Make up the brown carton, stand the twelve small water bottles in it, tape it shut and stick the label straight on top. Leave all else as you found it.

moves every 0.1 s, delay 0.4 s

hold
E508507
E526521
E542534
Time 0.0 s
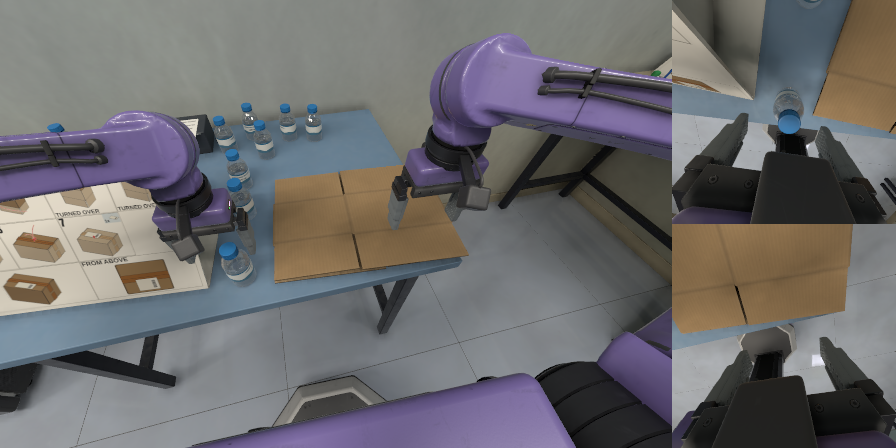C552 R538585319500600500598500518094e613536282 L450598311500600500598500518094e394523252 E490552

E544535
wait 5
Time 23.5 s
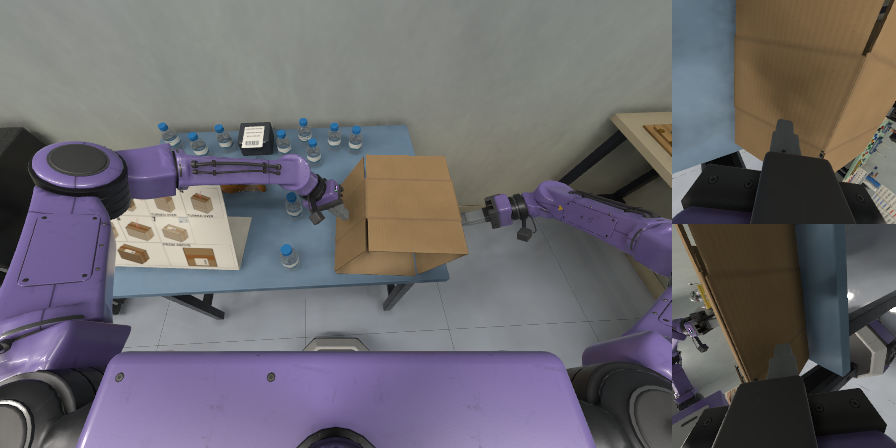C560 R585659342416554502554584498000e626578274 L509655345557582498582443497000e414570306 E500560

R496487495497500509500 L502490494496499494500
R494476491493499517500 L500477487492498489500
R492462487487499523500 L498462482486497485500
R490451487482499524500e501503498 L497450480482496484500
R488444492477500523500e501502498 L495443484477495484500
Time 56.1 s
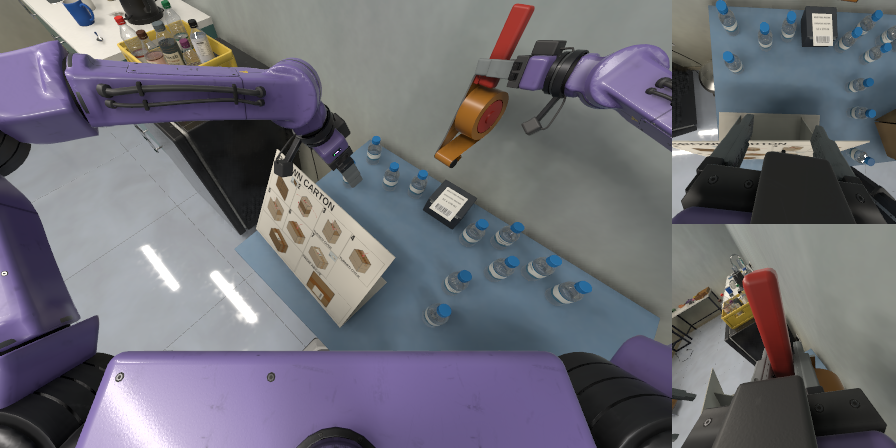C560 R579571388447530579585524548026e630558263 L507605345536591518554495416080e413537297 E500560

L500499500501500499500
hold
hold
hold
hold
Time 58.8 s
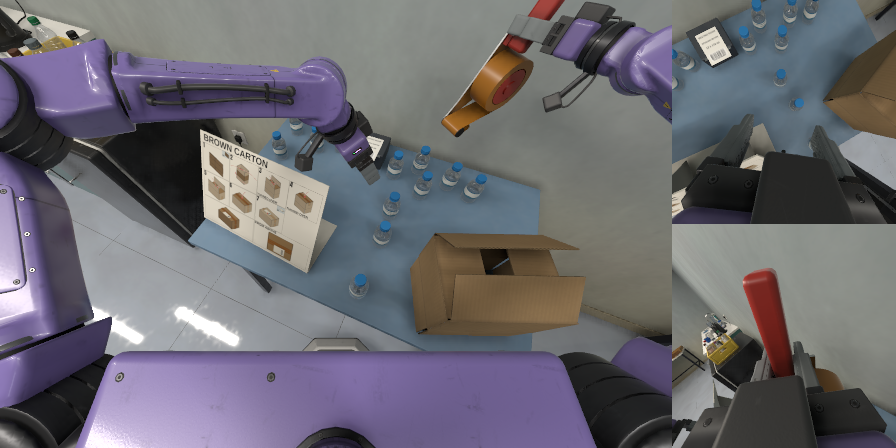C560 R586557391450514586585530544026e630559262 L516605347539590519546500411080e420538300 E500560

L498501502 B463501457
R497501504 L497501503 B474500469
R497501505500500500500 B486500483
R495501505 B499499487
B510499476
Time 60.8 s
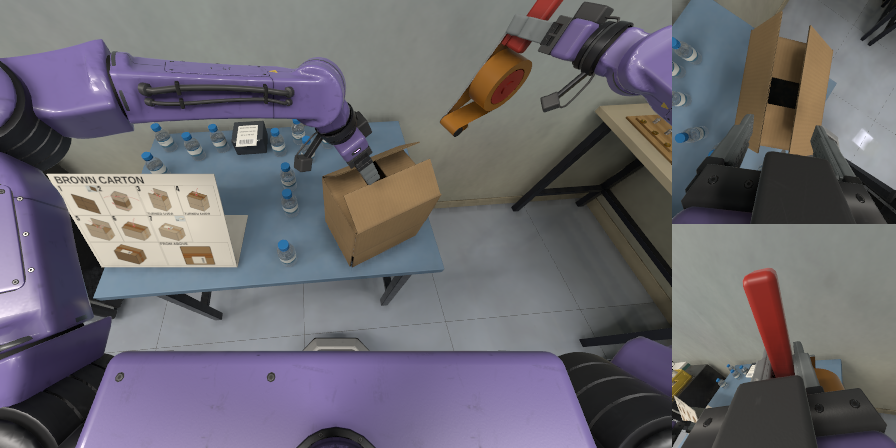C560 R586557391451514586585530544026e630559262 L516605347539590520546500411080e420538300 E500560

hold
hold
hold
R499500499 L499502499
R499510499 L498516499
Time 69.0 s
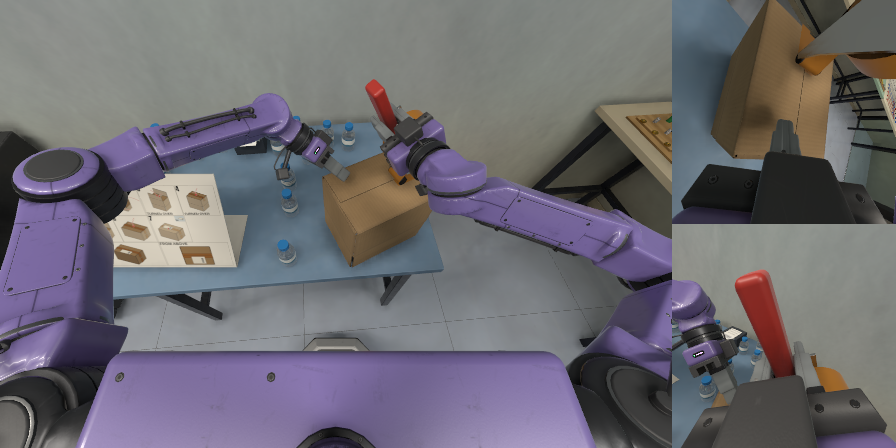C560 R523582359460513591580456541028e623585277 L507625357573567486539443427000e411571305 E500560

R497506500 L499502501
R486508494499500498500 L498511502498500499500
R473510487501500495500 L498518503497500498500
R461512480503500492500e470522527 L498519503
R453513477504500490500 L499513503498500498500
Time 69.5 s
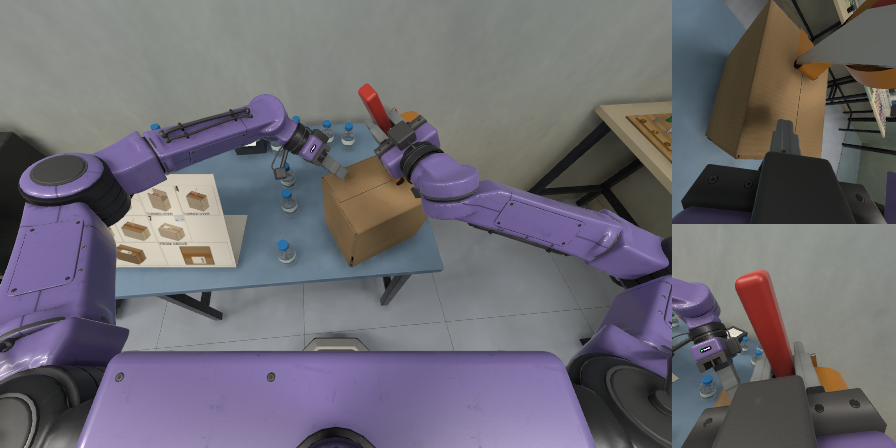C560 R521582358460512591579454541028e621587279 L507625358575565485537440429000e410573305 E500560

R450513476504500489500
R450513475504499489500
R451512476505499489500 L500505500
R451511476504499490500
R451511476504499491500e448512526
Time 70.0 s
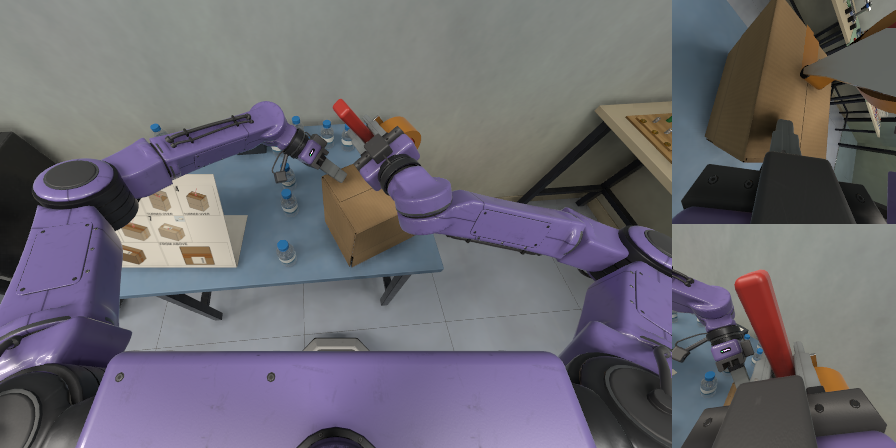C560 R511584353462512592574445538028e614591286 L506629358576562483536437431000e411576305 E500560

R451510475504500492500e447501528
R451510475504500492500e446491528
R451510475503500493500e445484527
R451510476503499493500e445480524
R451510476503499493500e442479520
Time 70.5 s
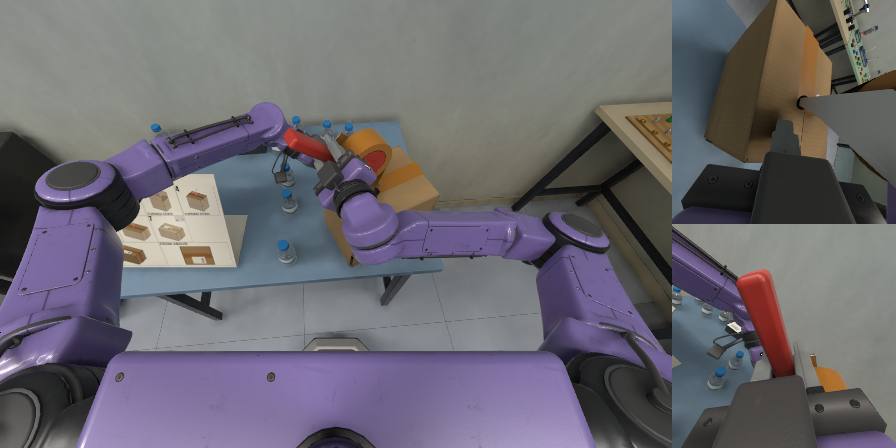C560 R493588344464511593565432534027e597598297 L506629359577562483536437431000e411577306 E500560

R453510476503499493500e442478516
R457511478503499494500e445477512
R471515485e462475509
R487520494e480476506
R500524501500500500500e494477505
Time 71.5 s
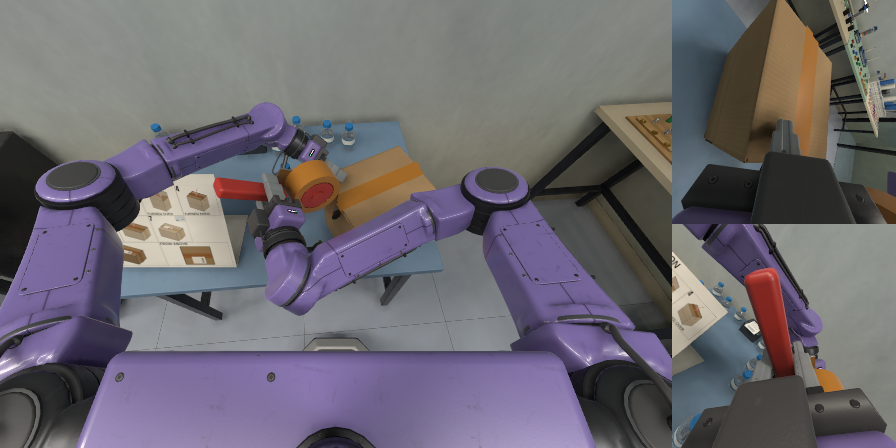C560 R467599330464509593555422529026e563583310 L506629358577562483535437431000e411577305 E500560

R505520504e493487501
R504511503
R506497504499500501500
R510486506497500506500
R516477509494500511500
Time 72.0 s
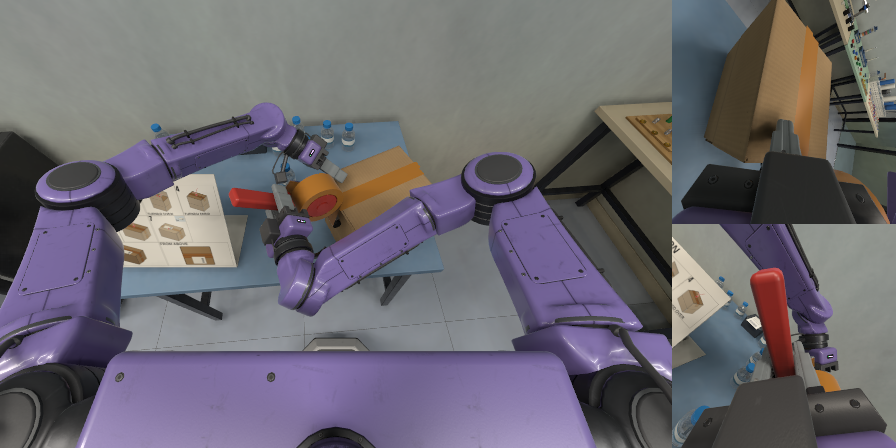C560 R469608331465509593556422529028e562578311 L506629359577562483535437431000e411577305 E500560

R519473510492500515500
R517472509491500517500
R511470507492500517500
R502465504493500514500
R496458502495500511500
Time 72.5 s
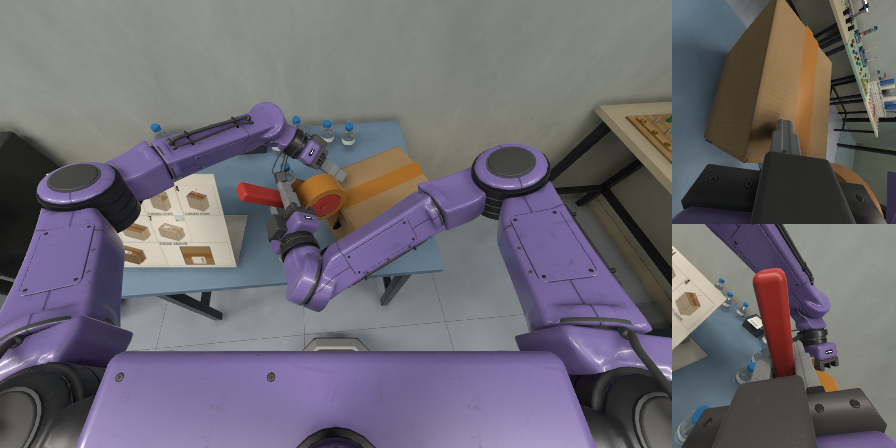C560 R472606332464511593561428532028e565575311 L506629359577562483535437431000e411577305 E500560

R496447505495500510500
R499441507496500509500
R502452507497500507500e510483497
hold
hold
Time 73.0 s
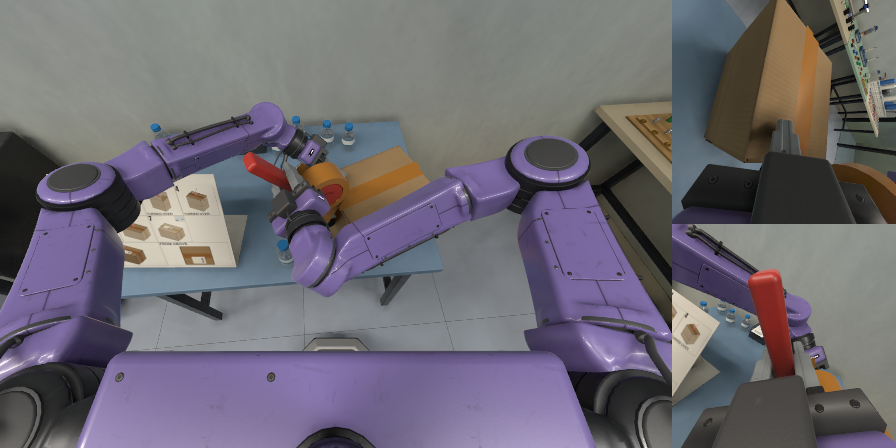C560 R474594334462513591574445539027e573571311 L506629358577562483535437431000e411577305 E500560

R500495502
hold
hold
R493510495505500491500
R486521488509500482500
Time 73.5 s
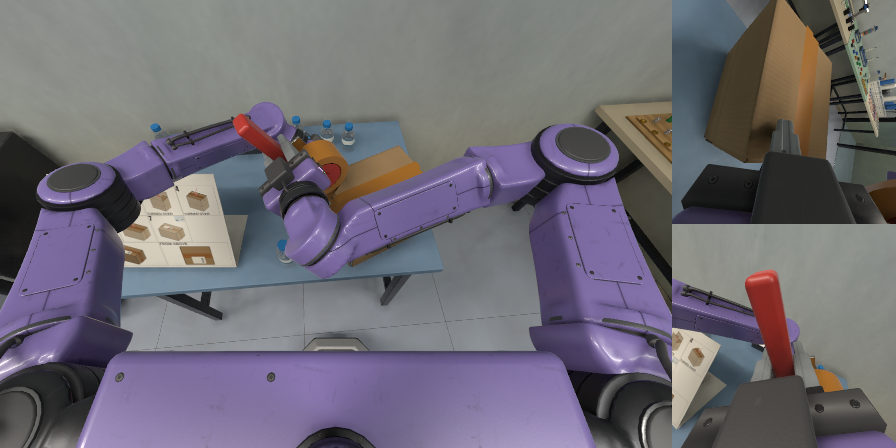C560 R475580336461513591578452541026e576565310 L506629359577562483535437431000e411577305 E500560

R479532482513499475500
R477536480514499472500
R480537483513499475500
R486535487510499480500
R496530494507499487500
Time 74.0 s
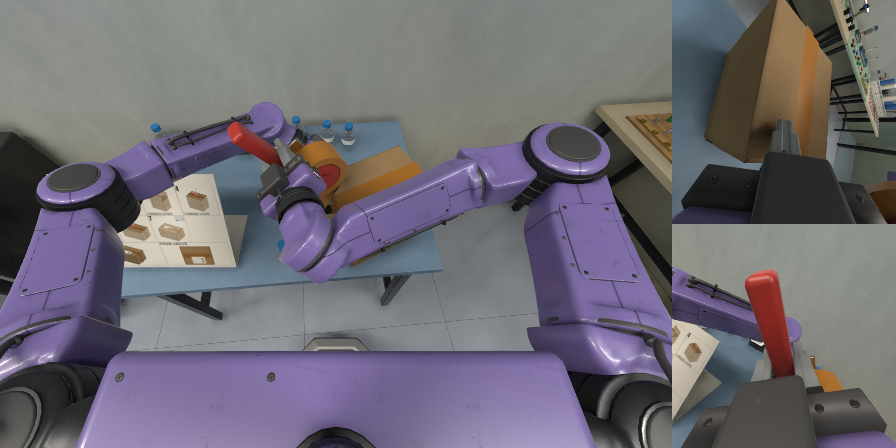C560 R472583335462512592573443538026e574565311 L506629359577562483536437431000e411577305 E500560

R504524500
R509521504502500496500e506507501
R511522506
R511524506
R510525506
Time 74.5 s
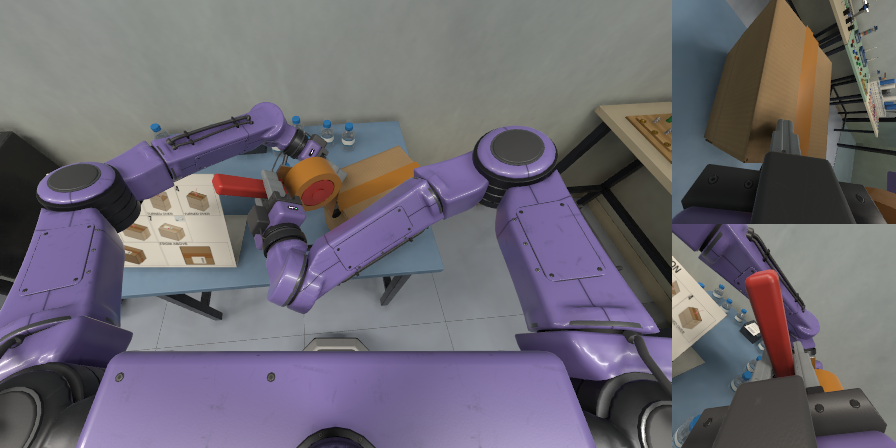C560 R467596329464509593555422529026e561567312 L506629359577562483535437431000e411577305 E500560

R509526505
R508525505
R506520504
R505510503501500498500
R506497504499500502500
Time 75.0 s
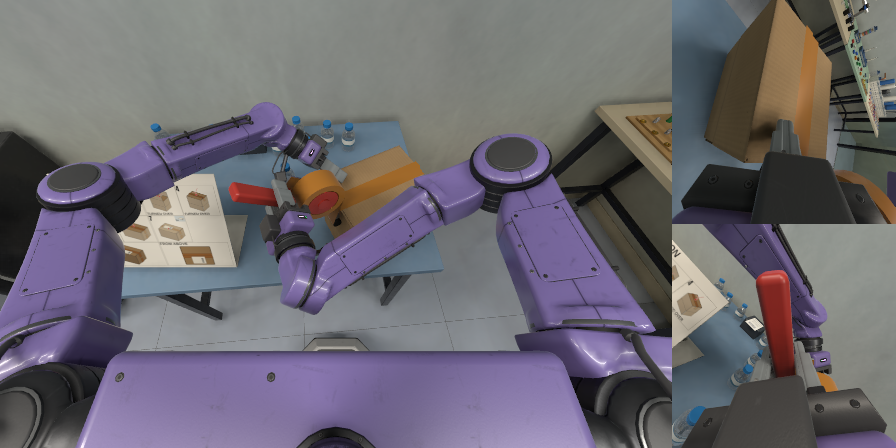C560 R470604331463509593555421529029e562570312 L506629359577562483535437431000e411577305 E500560

R510486506496500507500
R516477510493500513500
R521472512491500516500
R517471510491500517500
R510471506492500516500
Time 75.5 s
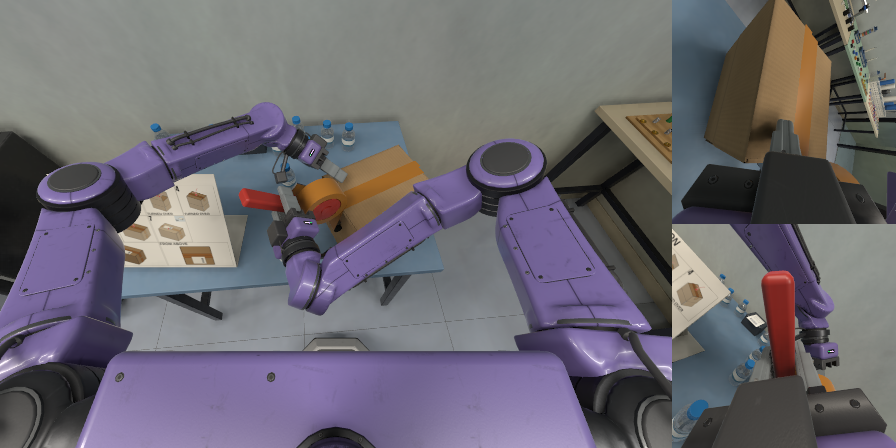C560 R471609331463509593555422530029e562573312 L507629359577562483535437431000e411577305 E500560

R499466501493500513500
R491460499494500511500
R492448502495500510500
R497441506496500509500e511479496
R501451507497500507500
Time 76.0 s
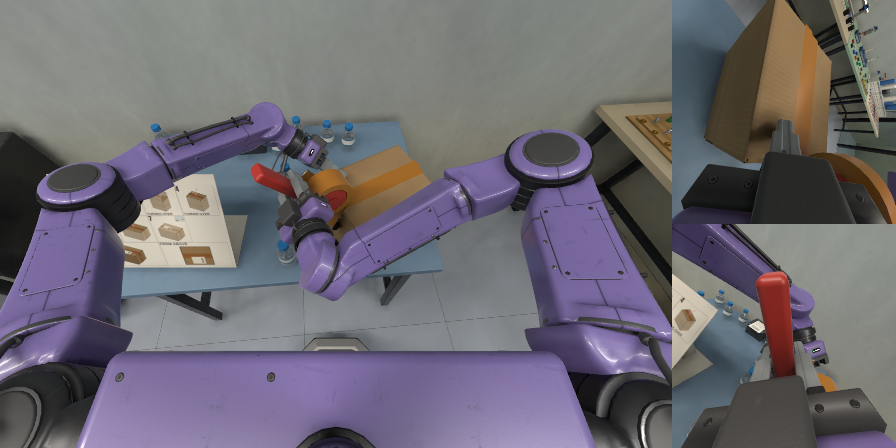C560 R476600334461512591570439537027e572568311 L506629359577562483535437431000e411577305 E500560

R503468505
hold
hold
R500497501
hold
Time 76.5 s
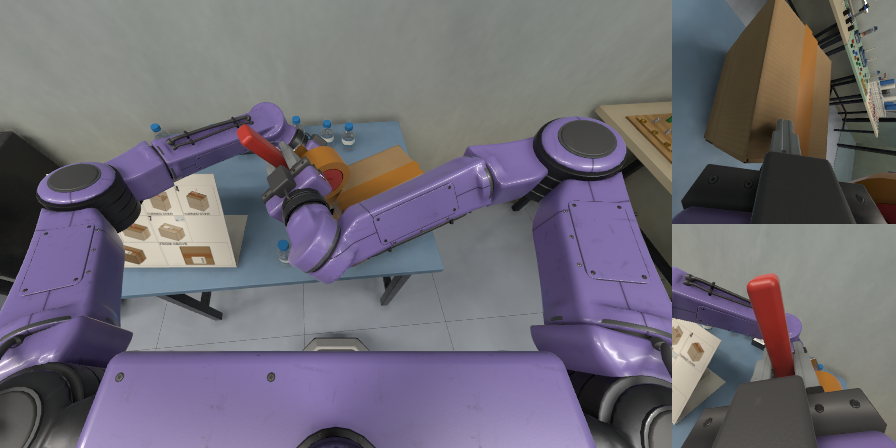C560 R475582335460514591577451541027e576562310 L506629359577562483535437431000e411577305 E500560

R502497502499500499500 L498501499
R516491508491500495500 L492486498499499502500
R532482515483499490500 L482470495498497504500
R548477520475499486500e557472476 L465463487497492508500
R557475520472498485500 L450465477495487512500
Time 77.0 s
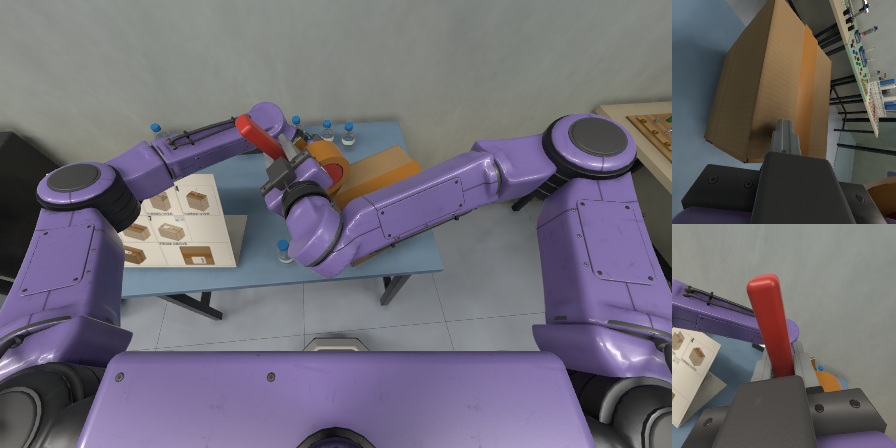C560 R475580336460513591577452541026e577561310 L506629359577562483535437431000e411577305 E500560

R562481519470498484500 L438473468493483515500
R563490520469497484500 L432478465492481516500e444465454
R562505520469497484500 L429481464491480516500e448470450
R559520519468498485500 L428482464491480516500e452478447
R552534515468498485500 L428482464491480517500
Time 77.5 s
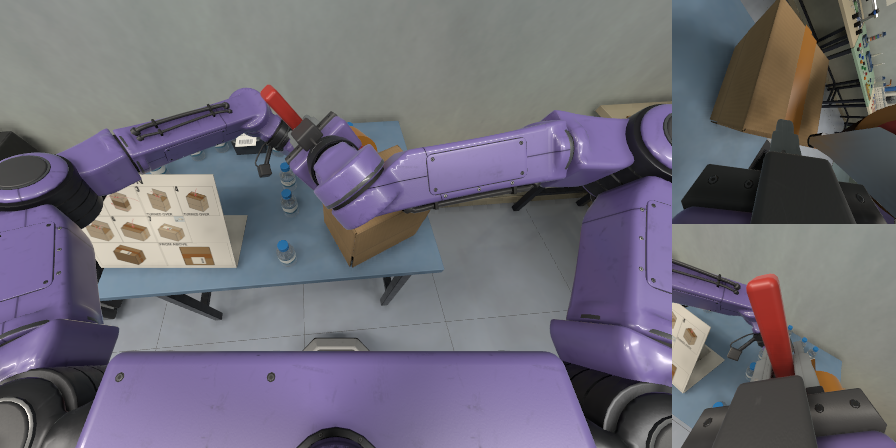C560 R488574341463540584571454553027e590554304 L496620355573567487546438436000e403570301 E500560

R545545511468498484500e506510499 L428482463491480517500
R537554507468498483500 L428481462491480517500
R533562505468498483500 L427481462491480517500
R530568504468498483500 L427481462491480517500
R529571503468498483500e482516516 L427482463491480517500
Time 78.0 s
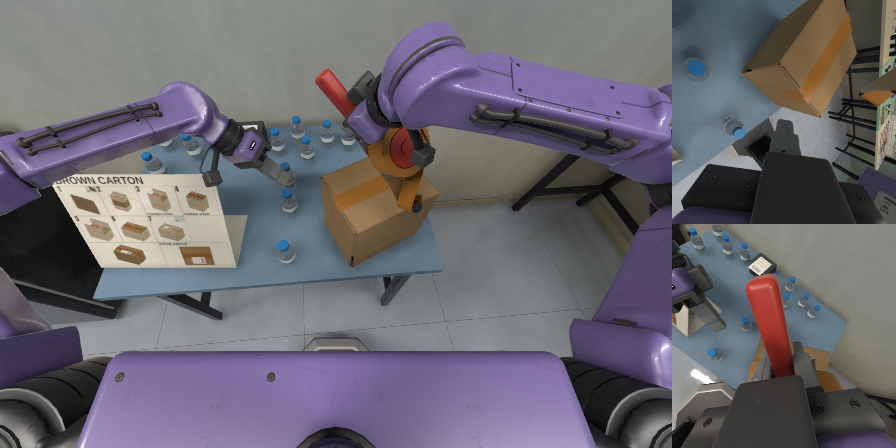C560 R512580349473578557561468573026e605552294 L468612341558581498574446460000e381557279 E500560

R530571502468499483500e478518518 L428482463491480518500
R528566501469499483500 L431482464491481517500
R521549501477499487500 L448486473493486513500
R513529500 L467492483
hold
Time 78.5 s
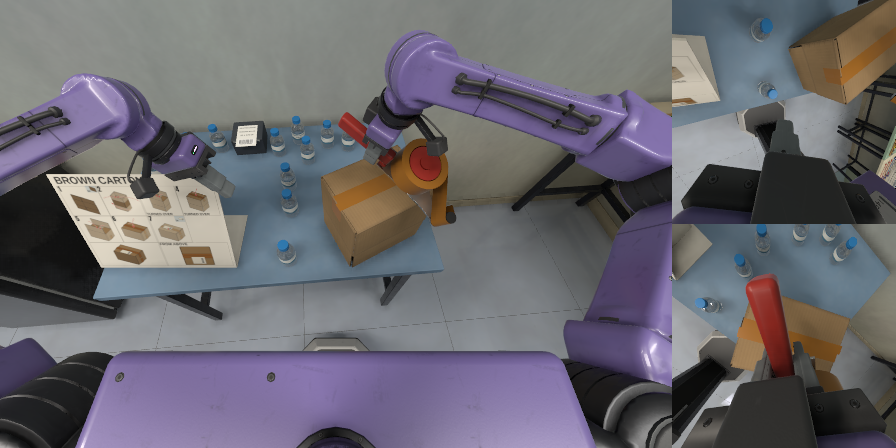C560 R522602351489596524555486583026e603556297 L444606329543590501589458484000e372558262 E500560

hold
hold
hold
hold
R500498499499500498500
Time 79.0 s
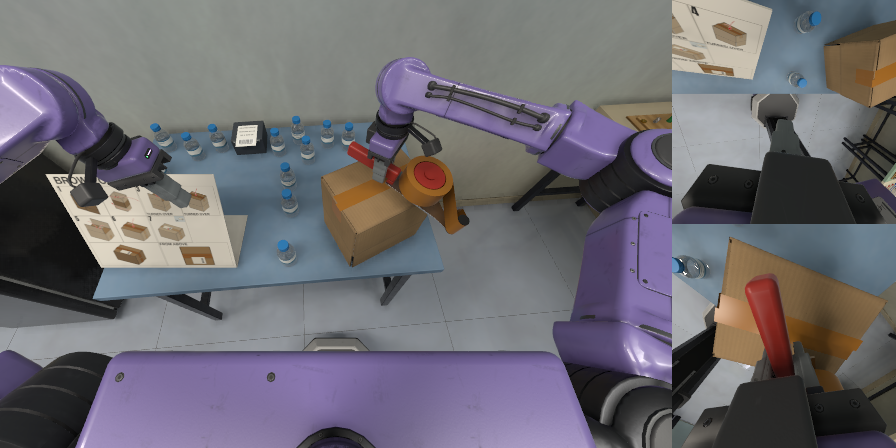C560 R528617351501600500553499585026e597561302 L428601321531595501595469500000e368564250 E500560

R500498499 B498500505
B491500519
R499498499 B482499538
R497497497 L498499496 B475499550
L496498493 B474499549
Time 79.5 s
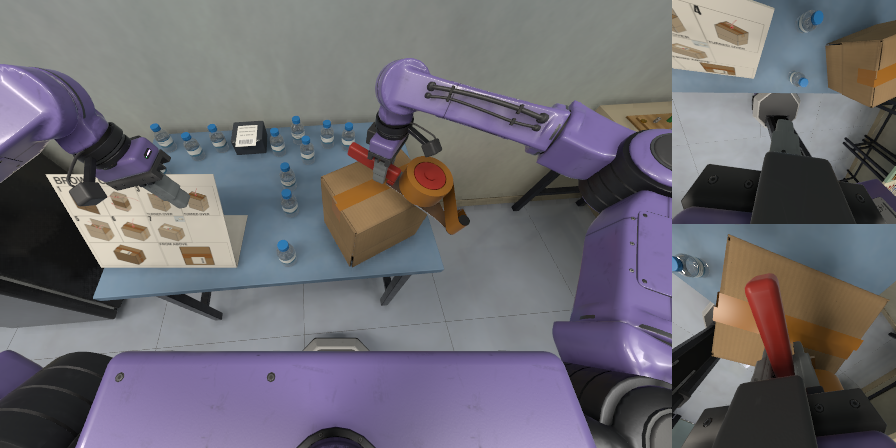C560 R529617351501600500553500585026e596561302 L428601320530595500595470500000e368564250 E500560

R498496496500500499500 B478500539
L502499500 B486500524
R505501504 B498500510
R505502505 L505501506 B510500511
L502502505 B523501526
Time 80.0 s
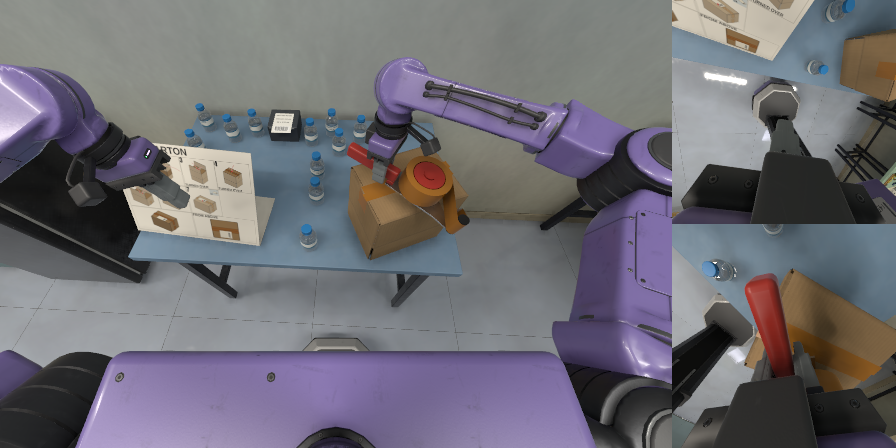C560 R529617352502600500553499585026e598561303 L428601321530595500595470500000e370564254 E500560

B534502545
R495499501 L495502501 B545503559
B554504567
L497501501 B562505575
R500500502 B567506580
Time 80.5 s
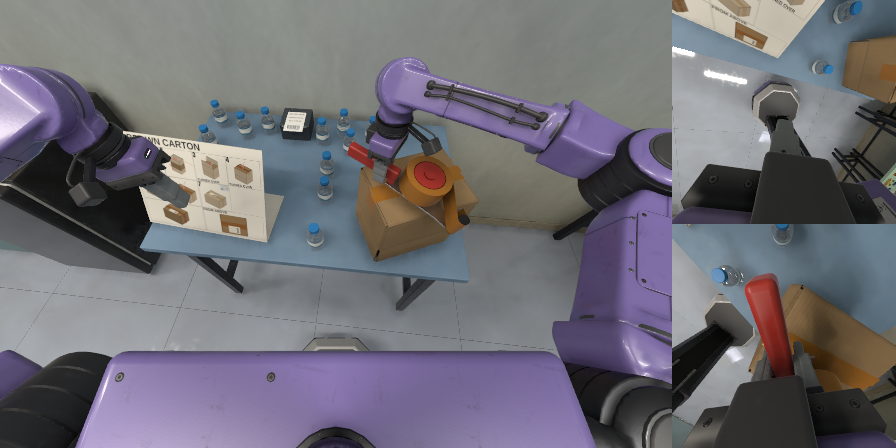C560 R528617351500600500553500585026e596561300 L428601321529596500596471500000e367564251 E500560

B571507583
B573507583
B573507581
B571507578
B566506572
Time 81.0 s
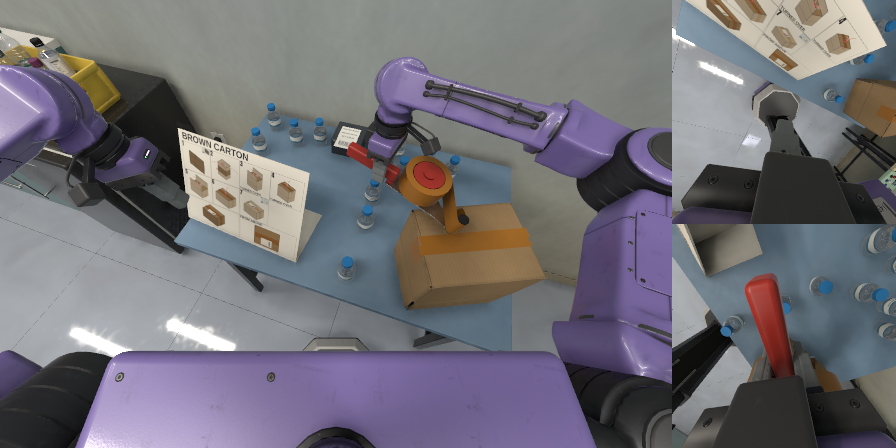C560 R528617351501600499553500585026e597561296 L427601320530595500595470500000e368564250 E500560

B560505563
B551504553
B541503543
R501497496 L501499497 B529503530
B518502516
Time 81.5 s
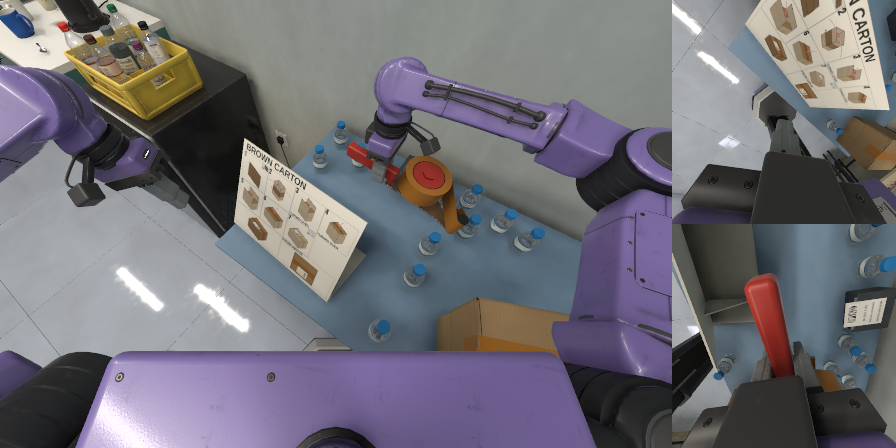C560 R528618351501600499553500585026e597561297 L428602320530595500595470500000e369564249 E500560

R503497496 L503498497
hold
hold
R501498498
hold
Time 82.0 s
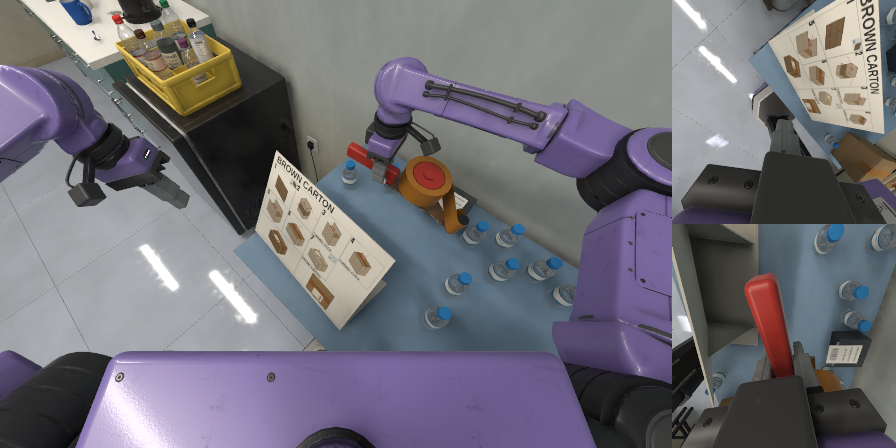C560 R528618351501600499553500585026e596561301 L428602320530595500595470500000e369564248 E500560

hold
hold
hold
hold
hold
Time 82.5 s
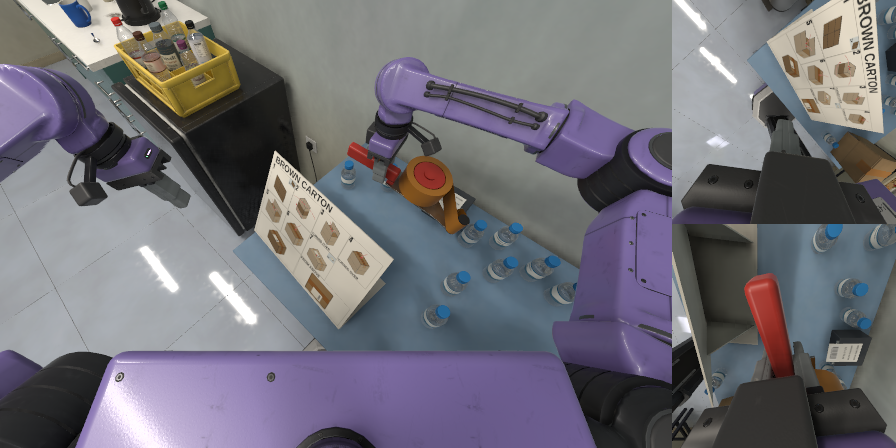C560 R528617351501600499553500585026e596561302 L428601321530595500595470500000e368564250 E500560

hold
R499520503 B500500500
R499541505
R500561507e495532505
R499569508e492537506 Le500501501
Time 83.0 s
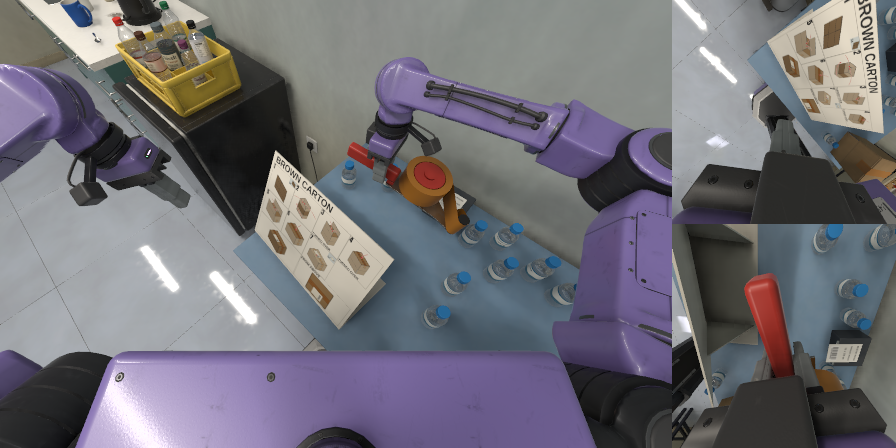C560 R528617351501600499553500585026e596561303 L428601321530595500595470500000e368564250 E500560

R499573508499500498500e491540504
R499573508
R499574507
R499574507500501498500e482536503
R499574508e480539501
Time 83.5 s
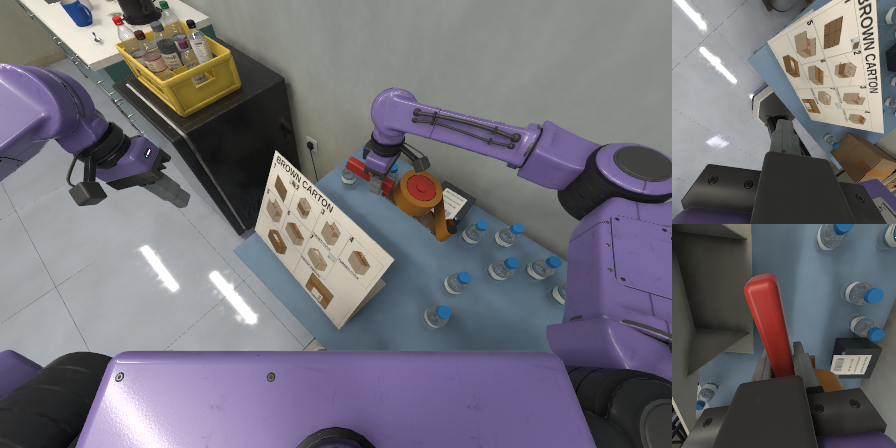C560 R528634354501600499552500585027e594568304 L428601321530595500595470500000e368564250 E500560

R500573507500501498500
R500568506499500497500
R501561503498500495500
R501552501497500493500
R502544499496500492500e469524499
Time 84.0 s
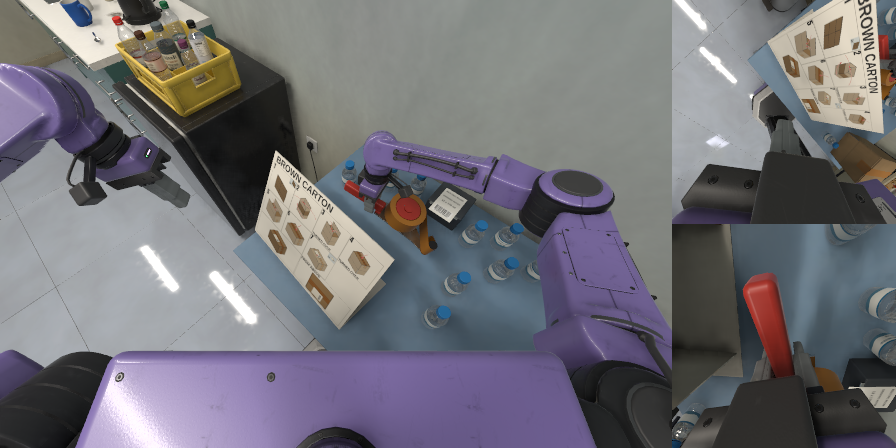C560 R528661357502600498553501585027e589582305 L428601321530595500595470500000e368564250 E500560

R502535498496500491500e468522499
R502527498496500491500e470518498
R501519499e479511498
R501511499499500498530e490505499
hold
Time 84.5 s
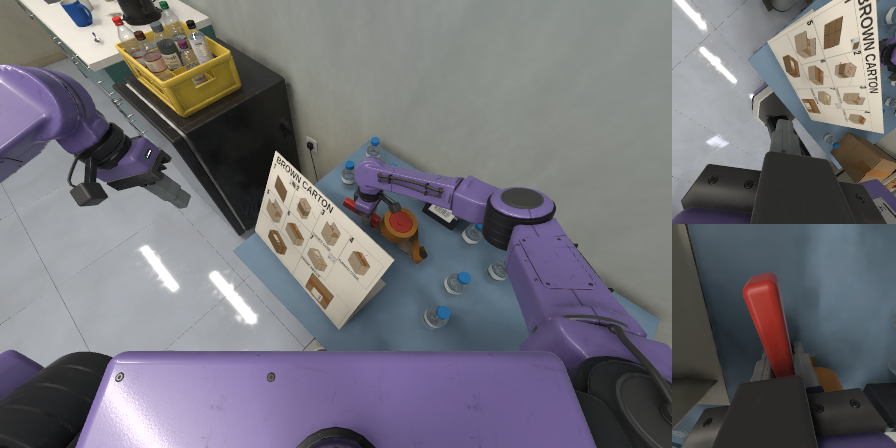C560 R528682358509599493553501585027e578593306 L428601321530595500595470500000e368564250 E500560

R501502500501500501500
hold
hold
hold
hold
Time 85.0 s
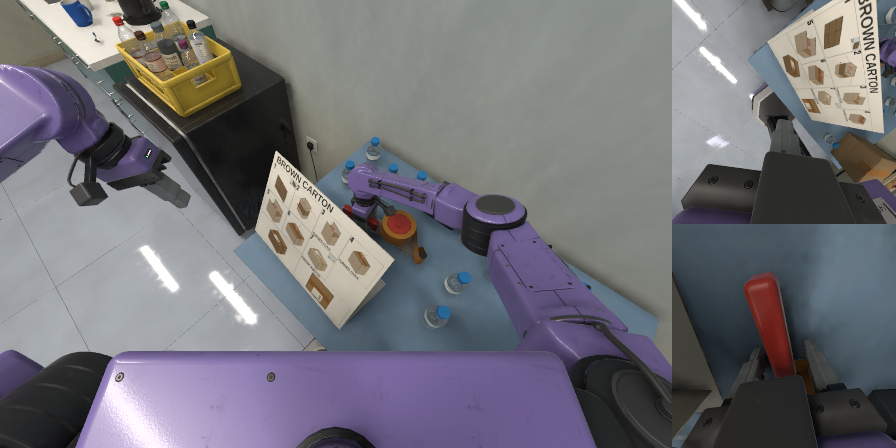C560 R528688358515598490553500585056e570598306 L428601321530595500595470500000e368564251 E500560

hold
R500498500 L503500501
R497478502 L515501505500498500500
R494455504500501500500 L529503509500495500500
R492433506500503502500e518466508 L541504511500493500500
R492423504500505504460e524462506 L547505512500492500500
R494418503501509507460e530463503 L549505513500491500500
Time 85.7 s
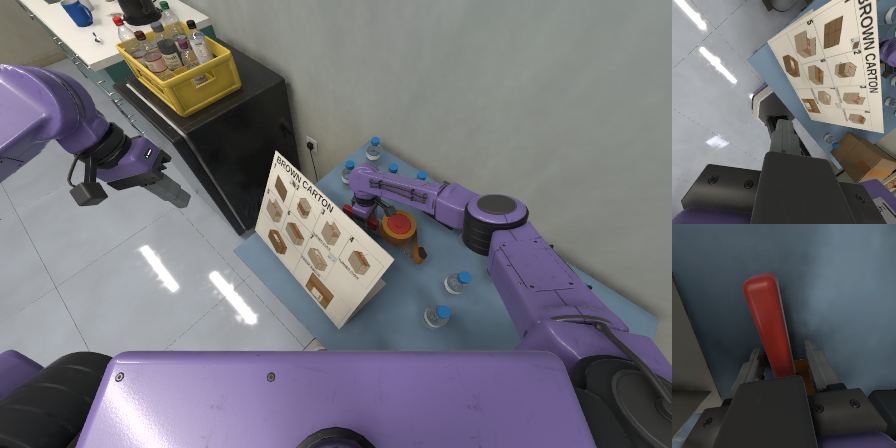C560 R529688358514599491553500585056e570597306 L428601321530595500595470500000e368564251 E500560

R494417501501512509460e532461500 L550505514500491500500
R495416500502514511482e534461497 L551505514500491499500
R497416500501515512500e532463495 L551505514501491499500
R501420501501515512500 L551504514501491499500
R506425503501515513500 L551504514501491500500
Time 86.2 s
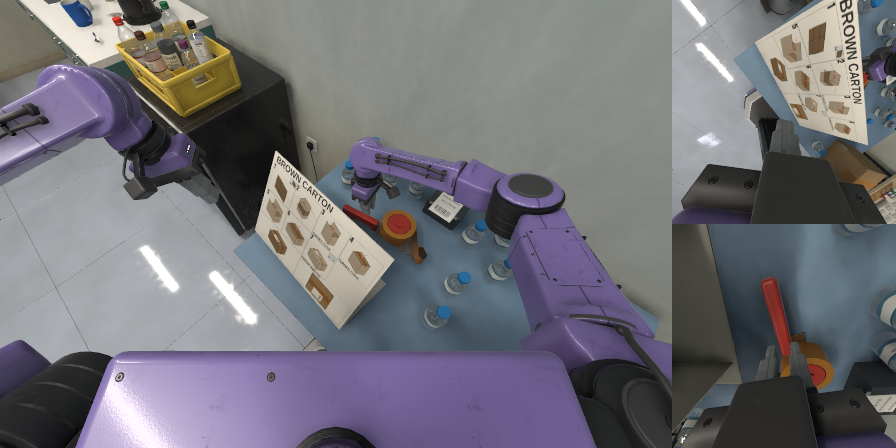C560 R526664359510599492558501582012e577587308 L443603325529596502595471509000e371557259 E500560

R516436505501515513500 L551504514501491500500
R528447509502515513500e537483483 L551505514501491500500
R542462513502515512500e540493479 L551505514500491499500
R554474516502516512500 L551505514500491499500
R565486519501516512500 L551505514500491499500
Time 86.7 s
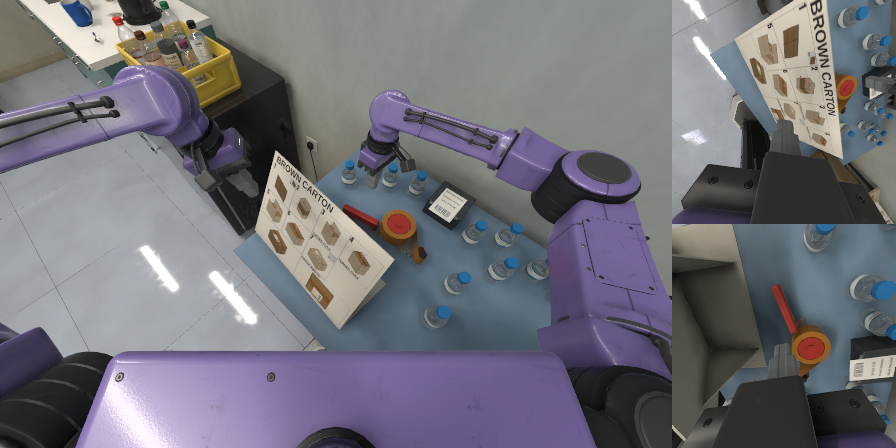C560 R526635360493600494571509570000e589573306 L461605330529596506594471519000e380548272 E500560

R572493521502516513500 L551505514501491499500e542487529
R576496522502515513500 L551505514501491499500e543489527
R574498521502514512500 L548505513501492499500e542493525
R556499515502511509500 L537503510500494499500
R535499509501507505500
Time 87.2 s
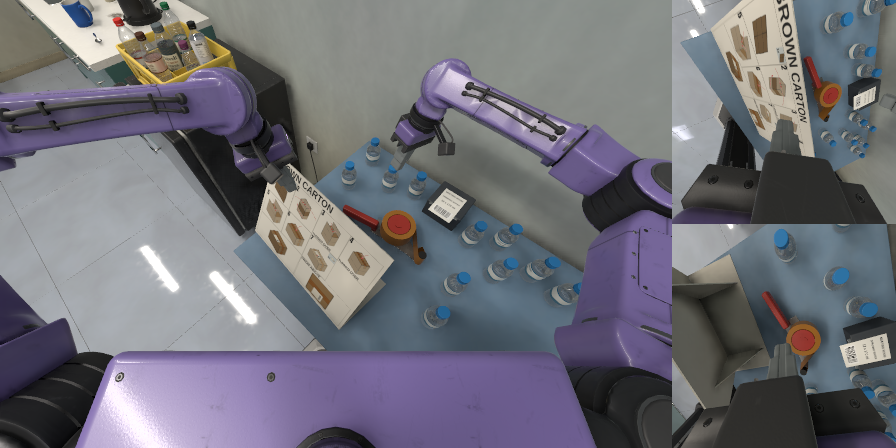C560 R542623365477597499581519555000e603570299 L479607335528596509591471530000e393540285 E500560

R515500504
hold
hold
hold
hold
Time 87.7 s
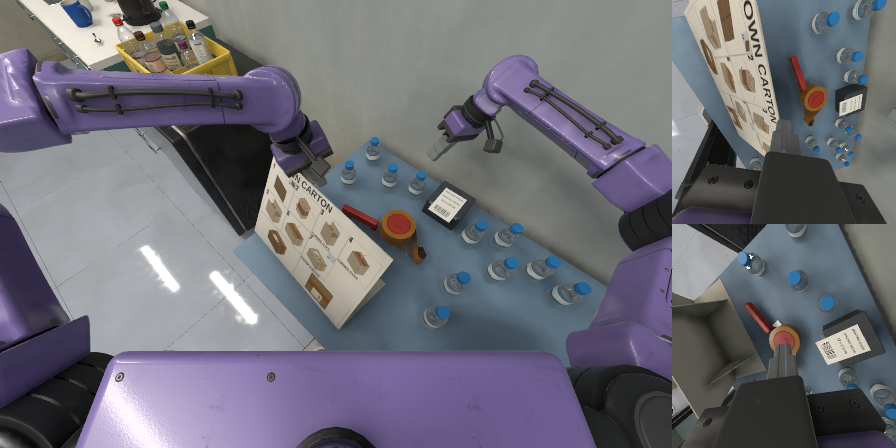C560 R564622371465594506585529543000e613572290 L493608339527596511588471537000e406537294 E500560

hold
R501500500 L501500500
R501500501 L501500500
hold
hold
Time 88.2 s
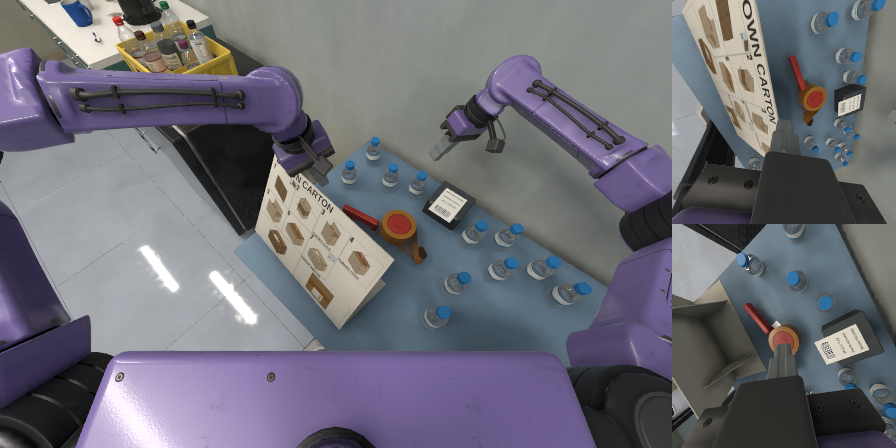C560 R565622372465594506586529543000e614572290 L494608339528595511588470537000e407537294 E500560

R501501500
hold
L500500500
hold
B499500499
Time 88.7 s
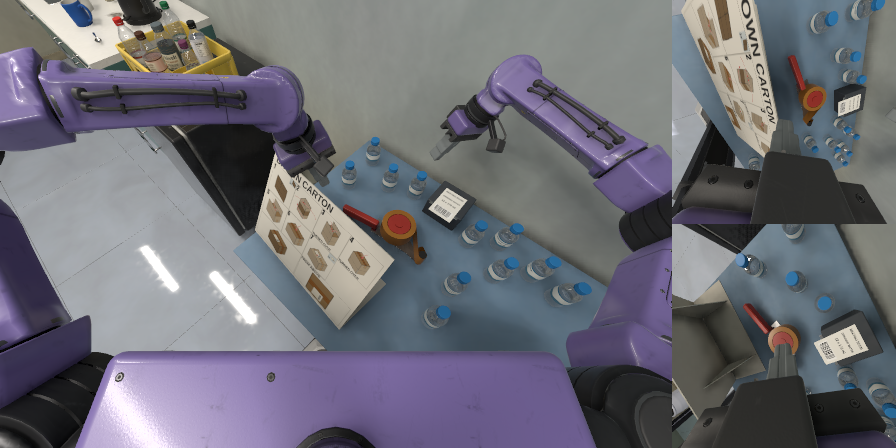C560 R565622372465594506586529542000e614572290 L495608340528595511588470537000e407537294 E500560

B492500492
B481500480
L501499498 B468501467
R503496494 B456502457
R503496494 L503497494 B446502447
B438503439
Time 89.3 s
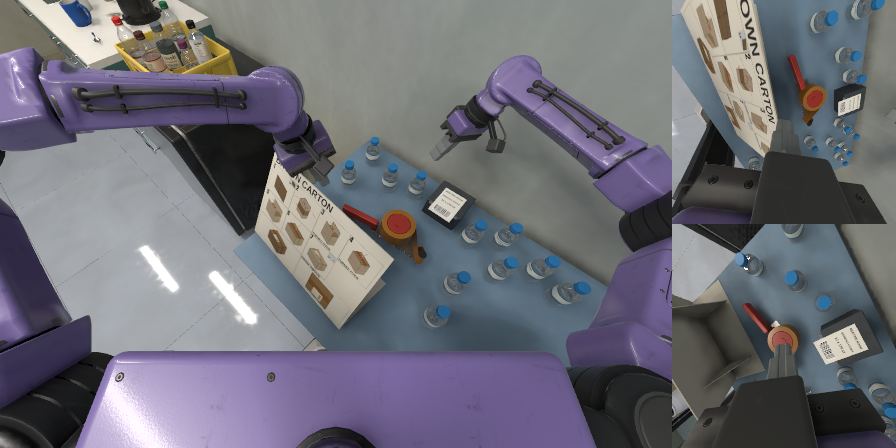C560 R565623372465594506586529543000e614572289 L495609339528595511588470537000e408537293 E500560

B433504432
R500499499 B429504427
B429504428
L500499499 B431504429
B436504432
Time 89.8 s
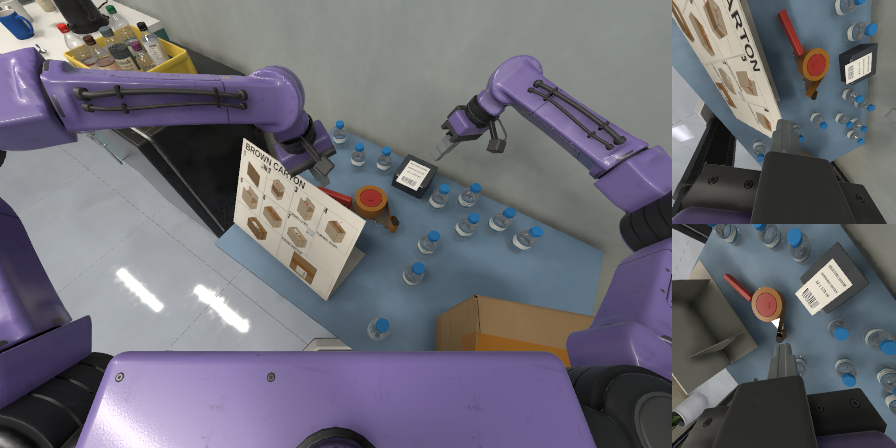C560 R565622372465594506586529543000e614572290 L495608340528595511588470537000e407537294 E500560

B442503440
R498501502 L498501502500500500500 B451502451
B462502462
R497502503 B475501473
L498502503 B488501487
